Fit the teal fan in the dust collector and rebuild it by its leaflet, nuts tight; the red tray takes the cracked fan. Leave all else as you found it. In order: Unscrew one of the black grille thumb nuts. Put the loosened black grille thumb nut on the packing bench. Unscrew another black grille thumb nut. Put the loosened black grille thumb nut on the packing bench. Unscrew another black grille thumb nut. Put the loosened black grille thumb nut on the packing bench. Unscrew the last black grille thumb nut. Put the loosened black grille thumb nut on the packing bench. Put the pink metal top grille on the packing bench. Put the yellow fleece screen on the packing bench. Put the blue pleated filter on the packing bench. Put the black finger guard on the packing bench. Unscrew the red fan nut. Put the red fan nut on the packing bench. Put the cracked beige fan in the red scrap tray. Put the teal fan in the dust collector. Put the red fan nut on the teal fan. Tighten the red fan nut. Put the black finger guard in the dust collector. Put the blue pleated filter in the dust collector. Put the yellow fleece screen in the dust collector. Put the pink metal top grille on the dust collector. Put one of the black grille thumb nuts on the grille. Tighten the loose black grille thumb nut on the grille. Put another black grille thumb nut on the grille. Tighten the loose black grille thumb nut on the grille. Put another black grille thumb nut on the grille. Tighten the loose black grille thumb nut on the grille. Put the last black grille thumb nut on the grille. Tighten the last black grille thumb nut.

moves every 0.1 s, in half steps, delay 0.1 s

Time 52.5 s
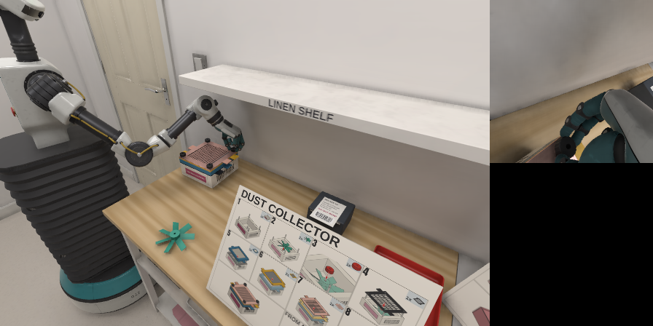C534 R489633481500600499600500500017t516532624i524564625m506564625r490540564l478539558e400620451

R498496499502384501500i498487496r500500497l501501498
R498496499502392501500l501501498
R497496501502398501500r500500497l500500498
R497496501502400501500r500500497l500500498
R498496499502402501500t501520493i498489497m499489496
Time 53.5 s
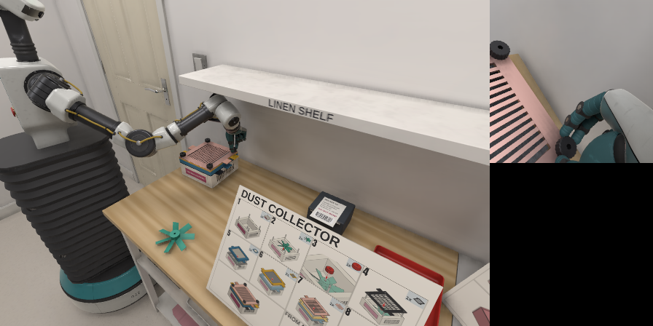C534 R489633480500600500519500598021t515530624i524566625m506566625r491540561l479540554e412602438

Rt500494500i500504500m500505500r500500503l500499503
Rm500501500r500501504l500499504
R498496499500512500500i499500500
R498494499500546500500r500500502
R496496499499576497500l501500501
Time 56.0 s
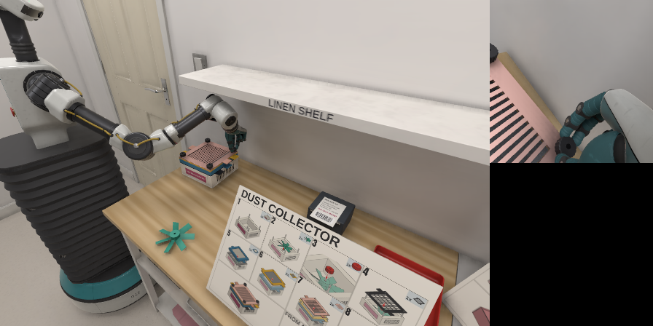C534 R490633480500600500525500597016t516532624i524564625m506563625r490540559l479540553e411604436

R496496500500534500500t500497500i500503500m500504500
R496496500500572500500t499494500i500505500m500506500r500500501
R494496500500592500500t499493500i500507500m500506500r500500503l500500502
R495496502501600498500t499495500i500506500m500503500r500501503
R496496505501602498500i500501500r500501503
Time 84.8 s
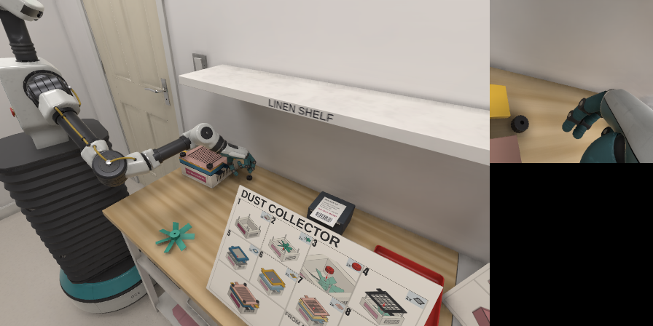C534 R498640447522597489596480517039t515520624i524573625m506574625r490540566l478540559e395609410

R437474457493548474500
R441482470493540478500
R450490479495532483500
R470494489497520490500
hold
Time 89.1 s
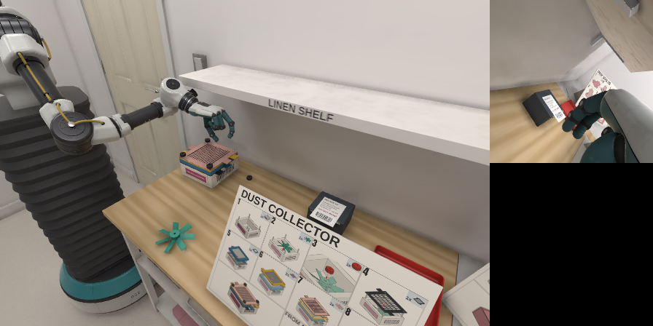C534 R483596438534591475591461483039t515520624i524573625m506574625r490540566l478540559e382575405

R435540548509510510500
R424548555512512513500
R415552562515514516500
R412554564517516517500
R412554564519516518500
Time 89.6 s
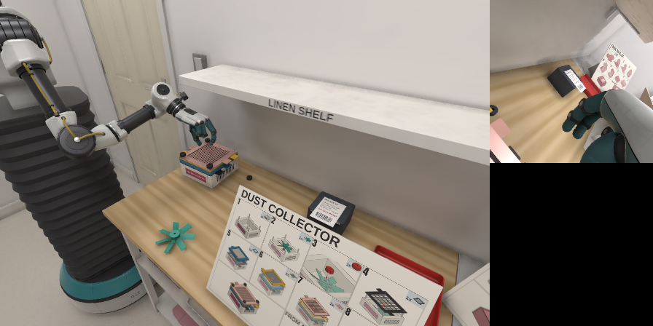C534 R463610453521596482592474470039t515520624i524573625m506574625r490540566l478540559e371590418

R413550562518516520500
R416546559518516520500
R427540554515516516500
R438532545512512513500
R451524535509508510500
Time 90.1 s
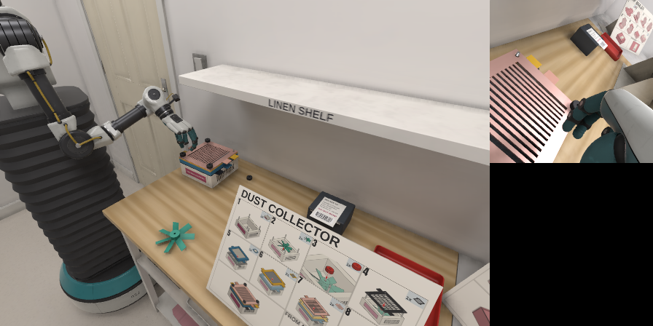C534 R442623468505600496589494454039t515520624i524573625m506574625r490540566l478540559e356600436

R463516525507506509500
R480508514
hold
hold
hold
hold
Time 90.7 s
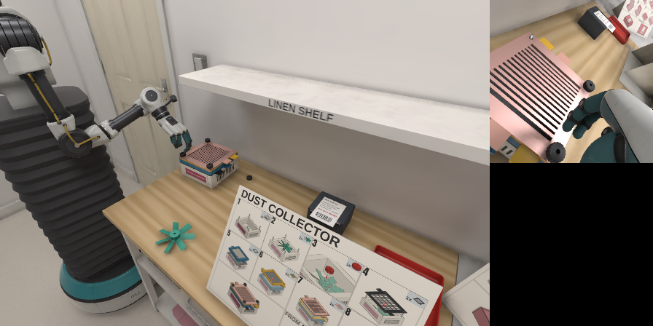C534 R436626472500600500587500451039t515520624i524573625m506574625r490540566l478540559e350602442

R497512501
R497526501501502498500t500501500m500499500
R496530500t501508499i499496500m500496499r500500499
R497524501t500501500i499500500m500499500r500499500
R497514501t501511498i499495499m500495498r500500499l501500499
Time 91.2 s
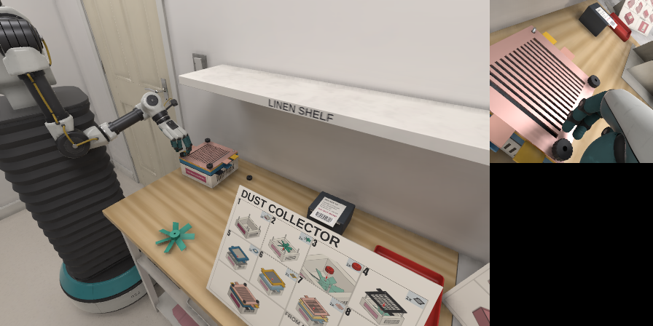C534 R435631472500600500587500450033t515523624i524572625m506572625r490540566l478540559e348603442

Rt500497500i500501500m500501500r500500501l501500501
hold
Rt500496501
Rt500507499i500497499m500497499r500500499l500500499
Rt500501500i500498500m500498500r500500499l500499500
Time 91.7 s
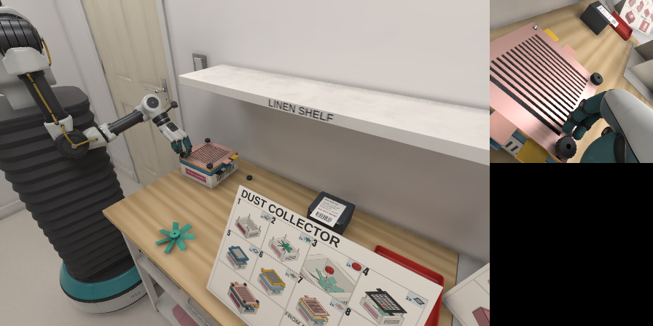C534 R435633472500600500587500450034t515523624i523572625m506572625r490540567l479539560e348603442

Rt501513498i500493499m500493499r500500498l500500499
Rt500499501i500498501m500498501r500500501l500500501
Rt501509498i500497499m500497499r500500499l500500499
Rt502521493i499490498m500491497r500500497l500500498
Rt504536484i498482494m500483493r500500497
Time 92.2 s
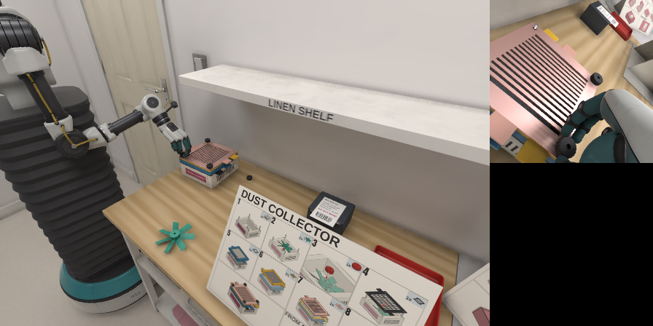C534 R435633472500600500587500450021t516531623i523567625m506567624r490540566l479539559e348603442

Rt504534484i498482494m499483493r500500497l501500497
Rt504534483i498482494m499483493r500500497
Rt504534483m499482493l501501498
Rm500483493r500500497l500500498
Rr500500497l500500498
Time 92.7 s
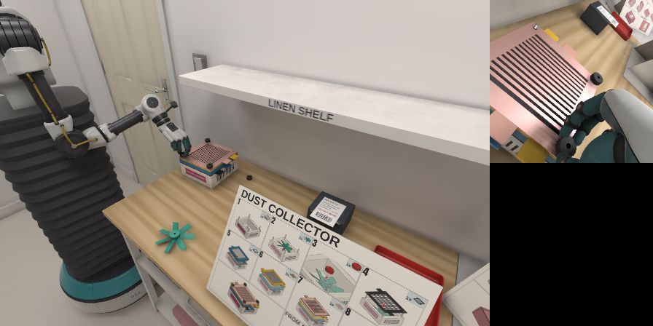C534 R435633472501600500587500450015t516534623i525564625m505564624r490540561l479539555e347603442

hold
Rt505535482r500501498l500501498
hold
hold
R500498500500452500500r499501499l500501499
R501498498500404500500
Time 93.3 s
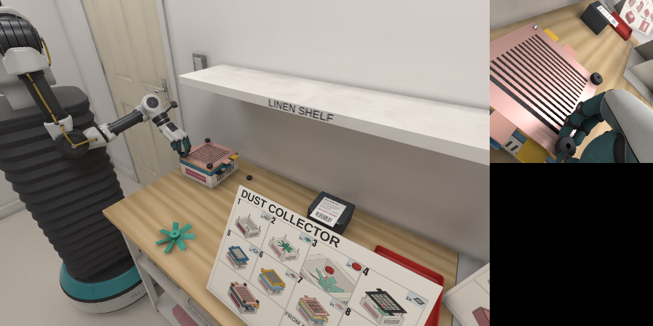C534 R435633472500600500588500452015t516534623i525563625m505564624r491541558l479540552e348603442

R501498496500380500500
R501498498500378500500r500501499l500501499
R502498501500384500500
R501498503502390501500
R501498503502400501500t500535482i496482493m500486493r500501499
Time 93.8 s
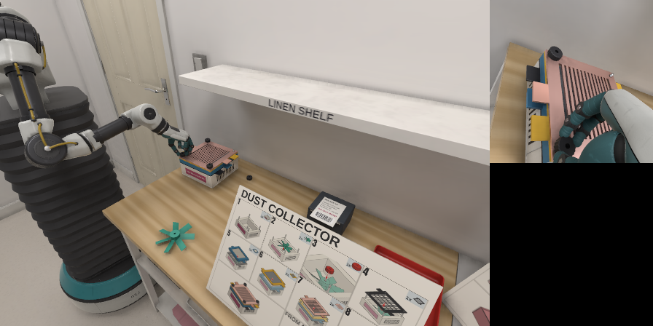C534 R435633471501600500587500550015t519533623i525564625m505563624r490542556l478542551e354591407

R501498503502408501500
R501498503500414500500
R501498503500416500500
R501498503499420502500
R501498503499418502500
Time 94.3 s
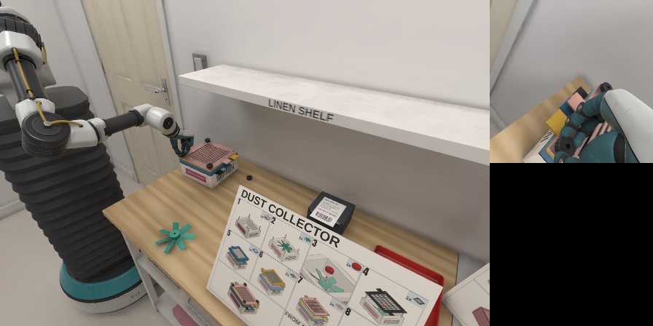C534 R436633471501600500526500596015t519534623i523564625m504563624r490543556l478542551e373571393

R501500503499412502500t499535482
R501498503502404501500
R499498504502418501500
R499498504502454501500
R499498504499484502500t499519493i499491497m501492497
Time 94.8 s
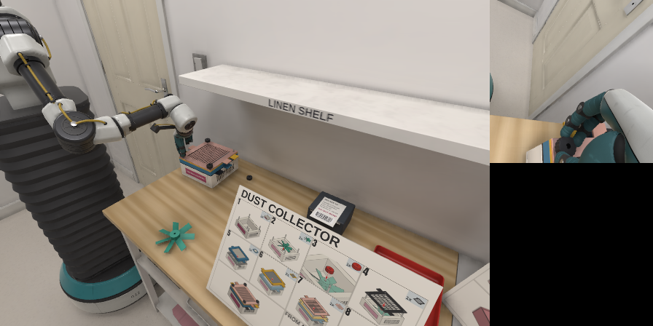C534 R436633471501600501456500590015t517534623i523564625m504563624r490543556l478542551e383576406

Rt501500500i500500501m500499500
Rt500498500i500502500m500502500
Rt500496500i500504500m499504500
Rt499493500i500506499m500506500r500499502l500499501
Rt498492501i500506500m501506501r500497503l501497503
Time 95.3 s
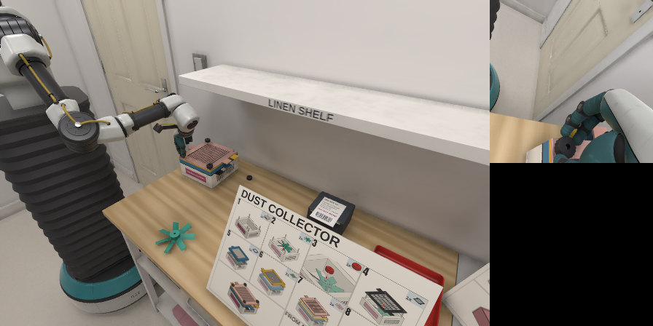C534 R436633472500600500454500589022t518530623i524567625m504566624r490543556l478542551e384577409

Rt497494501i500501500m502502501r500498506l500498504
Rt498498501r500499504l501498506
Rm501500500r500500503
Rr500501504l501500504
Rl500500502
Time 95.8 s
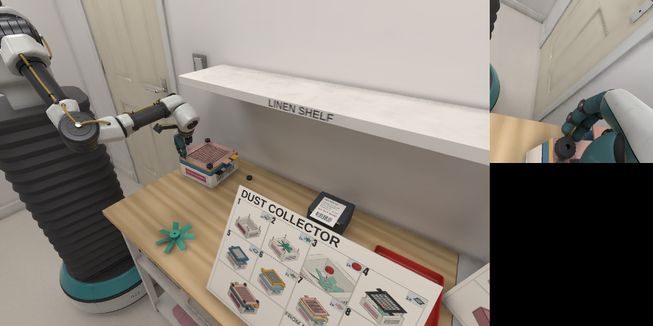C534 R436633472500600500454500589031t515524625i524569625m506570625r490540562l479539557e384577409

Rr500500502l500500502
Rr500500502
R497498501501506498500
R497498501501538498500r500499501
R496498499498574499500
R494496498498590499500
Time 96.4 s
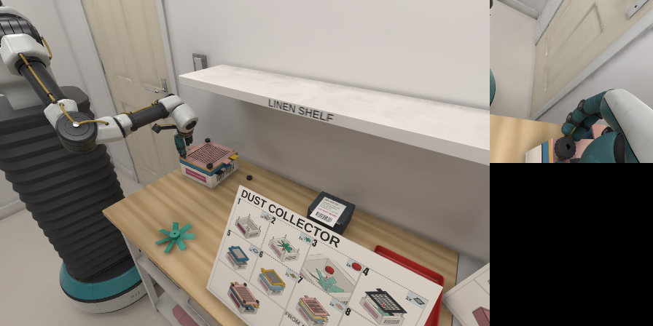C534 R436633472500600500463500593031t516524625i524569625m506570625r490541566l479539560e383576406

R494496500501588498500
R494496504503584499500
R498496506503582499500
R498498506501582498500
R498498506501584498500
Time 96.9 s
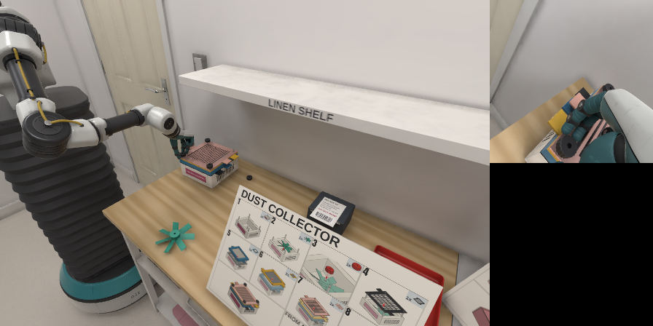C534 R435633471500600500530500595031t516524625i524569625m506570625r490540566l479539560e373571392

R498498506501590498500
R499498504501598498500
R499498504499606497500
R499498504498614499500
R498498506498620499500t500506500i500497501m500496501
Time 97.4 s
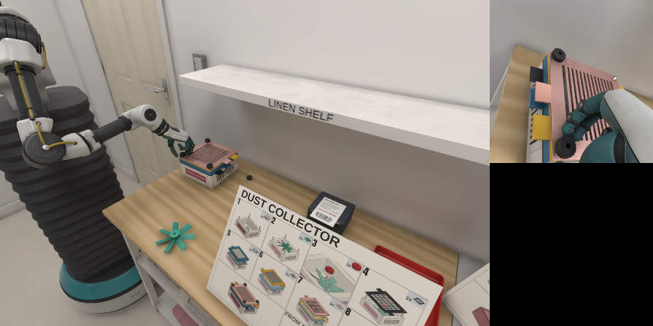C534 R435633471501600501593499536031t515524625i524569625m506570625r490540566l479539560e353592408

R500498506498620499500
R500498506497600501500i500496500m500495500
R500498504497556501500t500501499i500498499m500499499
R499498502497498501500t500506498i499496499m500496498l500500499
R496498499498438499500t501514496i499493498m500493497r500500497l501500497
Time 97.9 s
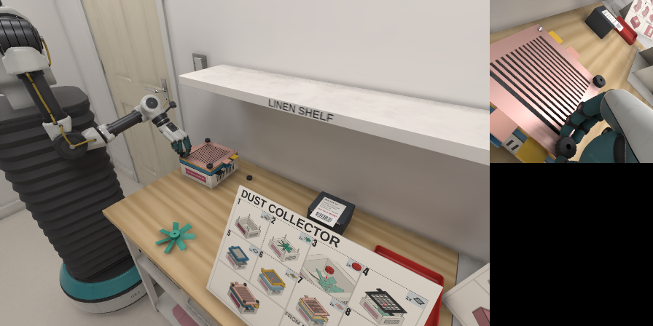C534 R435633472501600501588500452021t516530625i524566625m506566626r490540566l479539560e348603440

R497496497500398500500t501515496m500492498
R497496497500382500500t500515496i499493498m500493498r500500497
R498496499500380500500t500517494i499492497m500492497r500500497l501500497
R500496500500386500500t499519493i499490497m499491496r500500497
R500496500500392500500t499521492i498489497m499490496
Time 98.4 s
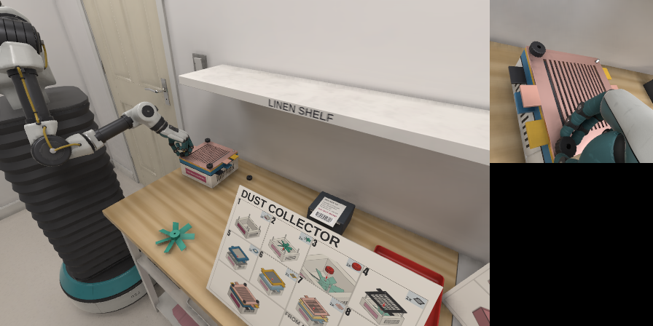C534 R435633472501600500596499530017t517532624i524564625m506564625r490540562l479539556e352594412

R499496502500404500500t499522492i498488497m499489496r500500497l500500498
R500496500500412500500t499521492l500500498
R502496501499416502500i498488496
R502496501499418502500r500501498l500501499
R502496501499418502500
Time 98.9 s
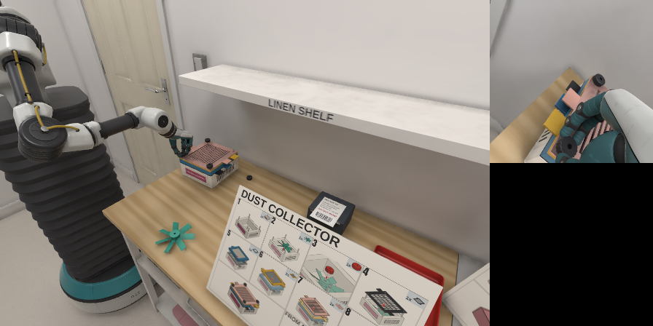C534 R435633471501600499541500591016t516533624i524564625m505564625r491539558l479539553e371572393

R502496501499416502500
R502496501499408502500r499501499l500501499
R501496503502404501500t500517494i499491497m500491496
R501494503502432501500t500507498i499496499m500497499r500501500
Rt500499500i500501500m500501500r501499500l500499501
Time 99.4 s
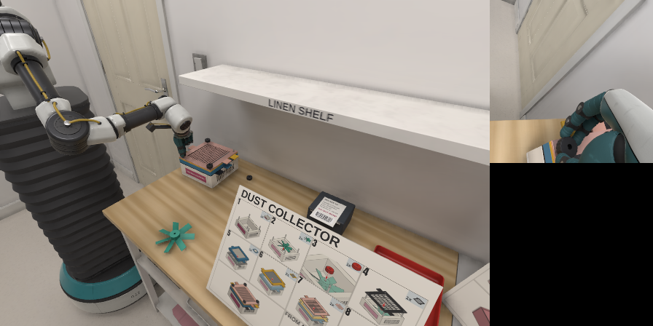C534 R436633471501600500466501594016t516533624i524564625m505564625r490541557l479541552e382575404

R499496502499526502500t500497500i500503500m500503500
R497496501500572500500t499496500i500505500m500505500
R496496499500592500500t499497500
R496496500501588498500m500502500
R497498503501584498500t500497500m500501500r500499502l501500502
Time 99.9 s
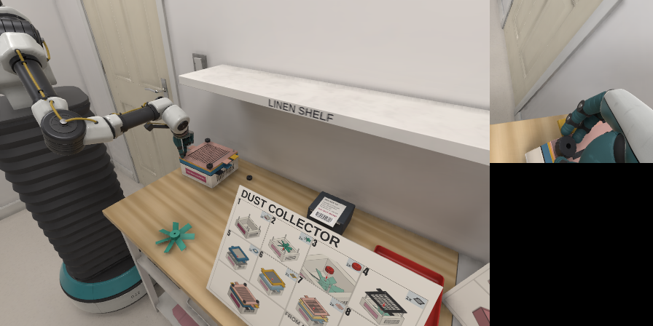C534 R436633471500600499492501600025t516528624i524569625m505569625r491540557l478540552e380571398

R496498505503582499500t499497500m501500500r499501505l501498503
R495498507503582499500t499497500r499500505l500499505
R498498506500584500500
R499498504500588500500r500501504l500500502
R499498504499598497500t500499500l501500502
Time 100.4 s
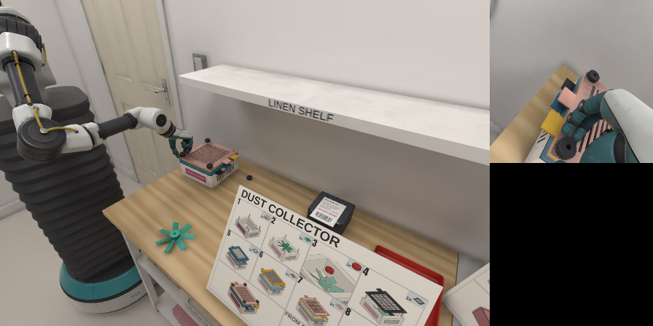C534 R435633472500600500561500579030t515525624i524570625m506569625r490540562l478538557e366576394

R499498504499608497500m500501500r500501503
R499498504498614499500r500500502
R499500504498620499500t500504500i500496500m500496500l500501501
R500500506497622501500
R500498506497602501500i500496500
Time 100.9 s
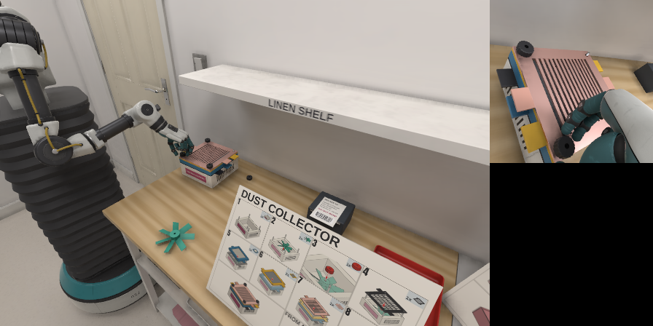C534 R435632471501600501600499497030t515524624i524569625m506570625r490541566l479539559e347599424

R498498506498560499500t500503500i500496500m500496500
R497500501498506499500t500503500i500496500m500496500
R496500499497444501500m500501500
R497498497497400501500i499499500m500499500
R496496499500380500500t501511497i499495498m500495498r500500498l500500498
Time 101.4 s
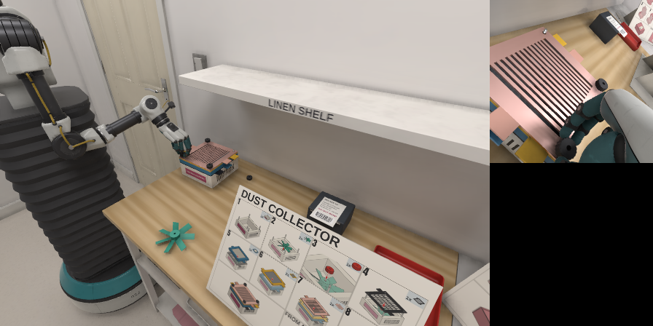C534 R436633472501600500594499466020t515529624i524564625m506565625r490541566l479539560e347602436

R498496499500380500500t501520493i498490496m500489496r500500497
R497496501499386502500t501523491i498487495m500489495l501500497
R499496502499392502500t501522492i498486496m499488496r500500497
R499496502502402501500m499489495r500500497l501501498
R499494502502410501500l500500498
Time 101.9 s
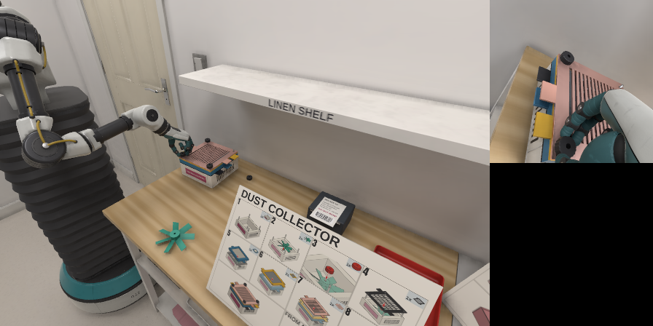C534 R436633471501600499578500562016t516532623i524564625m506563625r491540563l479539557e360584400

R499496502500416500500r499500497l500500498
R499496502499418502500
R500496500499420502500m500490496r500500497l500501498
R500496500499416502500
R500496500499410502500
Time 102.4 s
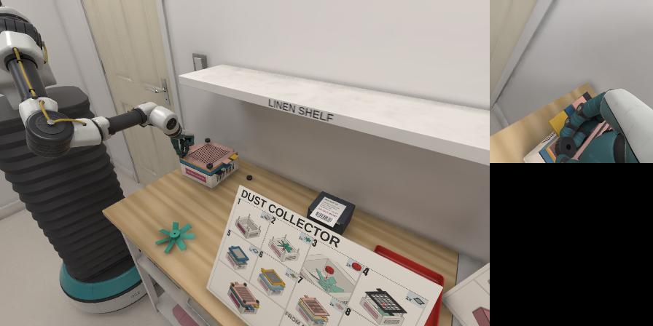C534 R436633472501600499515501599016t515532624i524563625m505563624r490540559l479540554e376570394

R499496502501402503500t501517494i498489496m500491496r500501499l500500499
R499494502502428501500t500507498i499495499m500496499
R499494502500464500500t500499500i500501500m500501500r500500501l500500501
Rt500498500i500503500m500503500l500500501
Rt500496500i500505500m500505500
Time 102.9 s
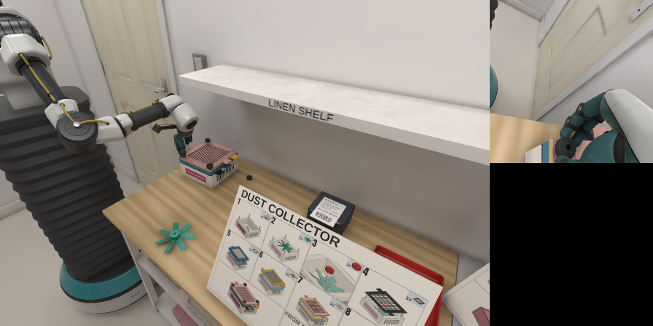C534 R436633472501600500454500589018t516531624i524564626m505563625r490541558l478540552e384577408

Rt499494500i500505500m500506500r500500502l500500502
Ri500504500r500500504l500500503
Rm501502500l500500503
R497498501500514500500r499500504l500500503
R497498501499552502500i500499500
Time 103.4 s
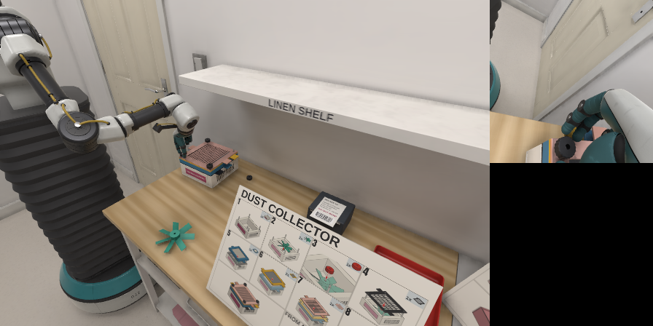C534 R436632472501600500453501588031t515524624i524570626m506570625r491540562l478540556e384577409

R496500499499584502500i500499500r500500502
R496498499500592500500r500500502l500500501
R495498502501586498500
R496496505503582499500
R496496505503582499500l501499501
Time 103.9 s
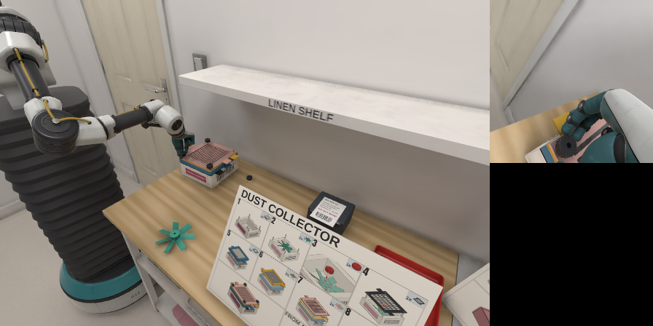C534 R436633471499600499514501599031t515524624i524570626m506570625r490540565l478540558e377570395

R496498505501582498500
R496498505498584499500
R499498504498592499500
R500498504499602497500
R500498504499610497500
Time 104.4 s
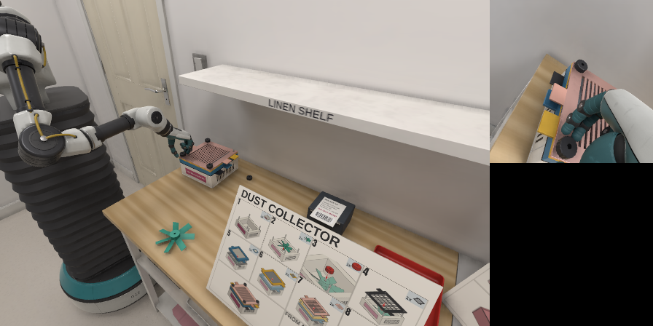C534 R435633472499600500577501563031t515524624i524570626m506570625r490540566l479539559e361583399

R499498504498618499500t500501501i500497500m500498501
R498498506497620501500t500504501i500494500m500495501
R500500506496618500500t500504500m500495500
R500498506496586500500t500506500i500495500m500494500
R499498504497542501500t500503499i500498499m500498499
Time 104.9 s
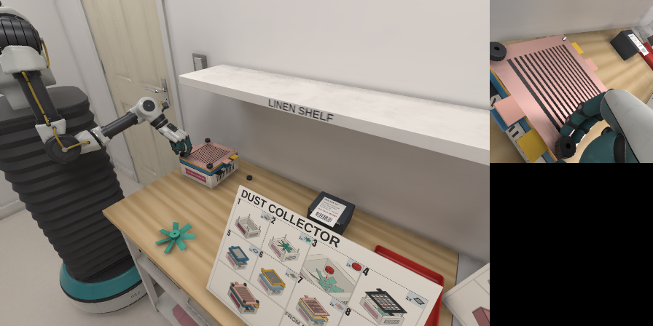C534 R435632472500600501595501468024t515526625i524566626m506566626r490540566l479539559e347602435

R498498499497478501500t501509498i499496499m500495498r500500499l500500499
R496498499500422500500t502516495i499492497m499491496r500500497l500500497
R495498496500388500500t502523491i498488496m499488494l501500497
R497496497500380500500m499489495r500500497
R498496499500382500500t499522492i498488496m500488495r500500497l501501498
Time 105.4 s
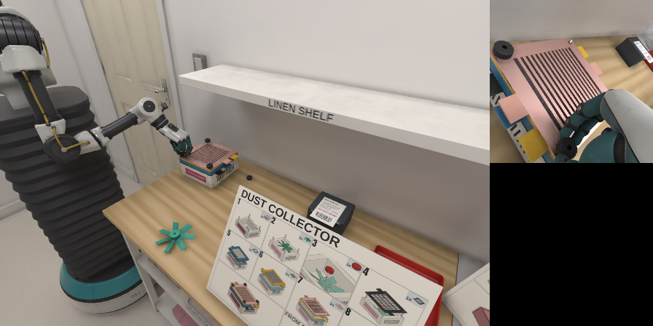C534 R435633472499600500600501495017t517532624i524563625m506564625r490540564l479539557e348600426

R498496499502388501500l501501498
R500496500502398501500t498521492r500500497l500500498
R500496500502406501500t498521492r500500497l500500498
R500496500502414501500
R503496499502416501500r500501497l500501498
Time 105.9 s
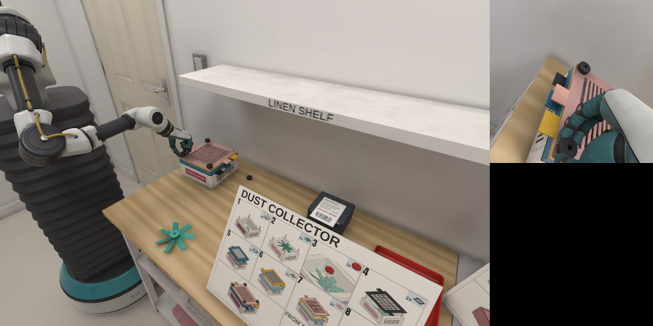C534 R435633472500600500562501578016t517532623i524562625m506564625r490540560l479540554e366578395

R503496499500418500500
R503496499500418500500
R504496501500414500500r500501499l500501499
R504496501502406501500
R503496503502410501500t499514495i499493498m500492497
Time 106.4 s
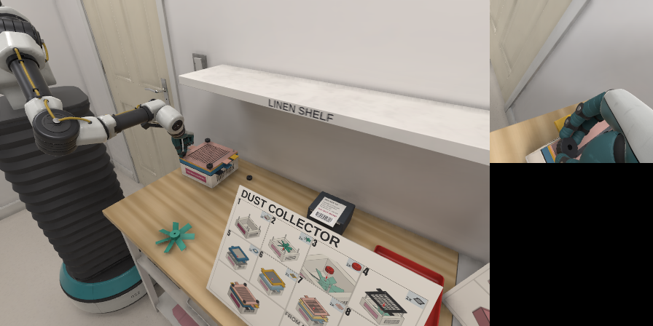C534 R435633471500600499494501600016t516532623i524562625m506564625r490541557l478541552e379571398

R501494503501442503500t500503499i500498499m500498499l500499500
R501494503499488502500t500499500i500502500m500502500r500499500l500499501
R499496502498542499500t500497500i500504500m500504500
R497496501499580497500t499495500i499505500m500505500r500499501
R496496499500592500500t499494500i499505500m500505500r500499504l500500502
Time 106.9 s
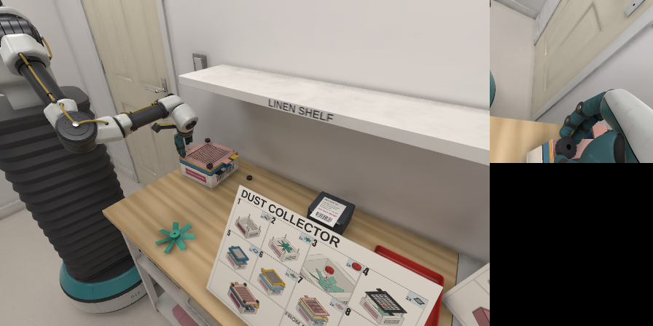C534 R436633472499600500466500594021t517530624i525565625m506566625r490541557l478541552e383575405

R496498500500588500500m500502500l501499505
R496498505501582498500r500500507
R497498508501580498500t499499500l500500503
R498498506501582498500l500500502
R499498504500584500500r500500502l500500502
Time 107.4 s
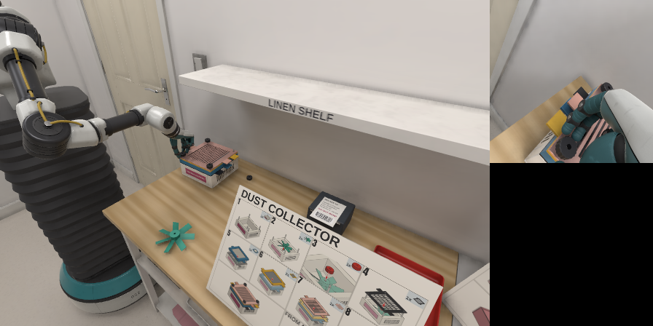C534 R435632472499600500540500592031t516524624i524570625m506570625r490540564l478540557e372571393

R497498501498592499500
R499498502498600499500
R499498504498610499500
R500498506496618499500m500499500l501499501
R500500506496620499500t500503500i500496500m500496500
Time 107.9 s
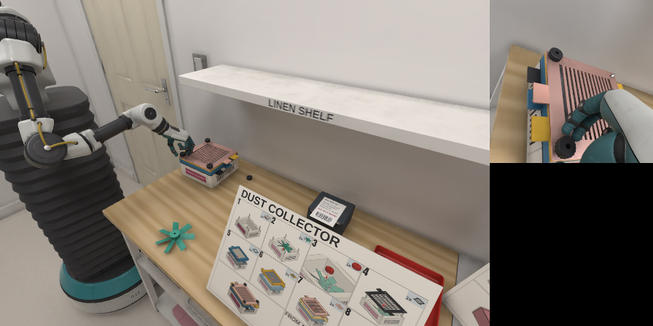C534 R435632472499600501595500532031t515524624i524570625m506570625r490540566l478540559e353592409

R498500506497620501500m500496500
R499500504497592501500i500496500m500496500
R499498504496546500500t500502500i500496500m500495500
R497498501497484501500t500502501i500496500m499500500
R496498499499428502500t500502501m500501500
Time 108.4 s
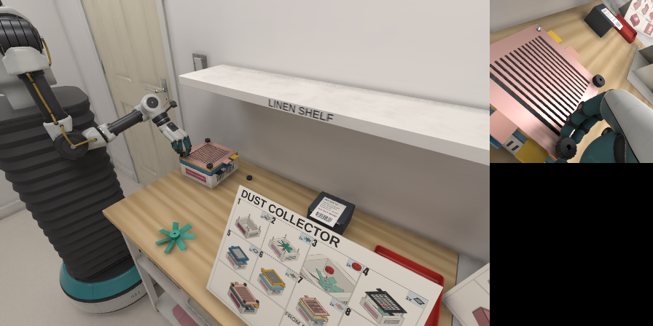C534 R436632472500600501588500452024t515527624i524565625m507566625r490540566l479539560e348602441

R497498497500392500500t500503501i500501500
R496498499500380500500t500502500i500499500m500498500
R497496501500382500500t501510497i499494498m500493498r500501499l500500499
R499496504502388501500t501519493i498488497m499489496r500500497l500500497
R499496504502394501500t502523491i498486495m500488495
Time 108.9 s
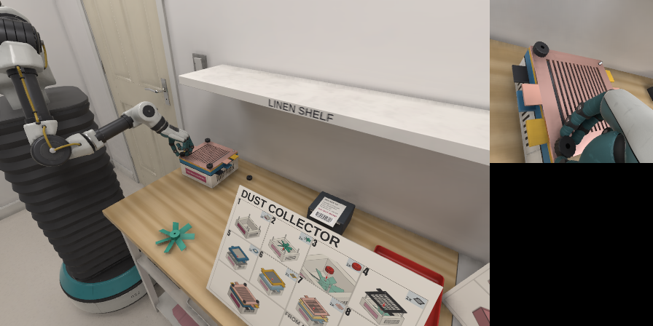C534 R435633471500600499594501534019t516530624i524565626m506565625r490540566l479539559e353593411

R499496504504404501500t502521492m500490496r500500497
R499496502502412501500t502522492i498485496m500489496r500500497l501501497
R499494502502418501500i498486496
R499496502501420503500r499500497
R499496502499420502500t503521493i498487496r499500497l500500498
